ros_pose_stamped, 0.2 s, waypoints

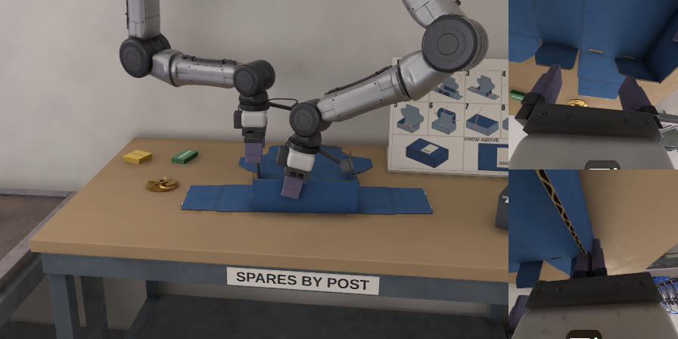R -48 -163 54, -9 23 -97, -92 -38 -1, 3. L 32 -37 104, 0 0 -100, -92 -39 0, 94. Base. Camera -1282 -699 622, 83 42 -36, 45 -89 -1
right_pose: {position: {x: -0.0482, y: -0.1634, z: 0.0540}, orientation: {x: -0.826, y: 0.551, z: 0.100, w: 0.071}}
right_gripper: {position: 0.0026}
left_pose: {position: {x: 0.0324, y: -0.0370, z: 0.1039}, orientation: {x: -0.833, y: 0.554, z: 0.000, w: 0.000}}
left_gripper: {position: 0.0939}
base: {forward: 0.0000, left: 0.0000, turn_left: 0.000}

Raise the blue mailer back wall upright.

right_pose: {position: {x: -0.0473, y: -0.1629, z: 0.0535}, orientation: {x: -0.826, y: 0.551, z: 0.100, w: 0.068}}
right_gripper: {position: 0.0002}
left_pose: {position: {x: 0.0829, y: -0.0176, z: 0.1029}, orientation: {x: -0.833, y: 0.554, z: 0.001, w: -0.001}}
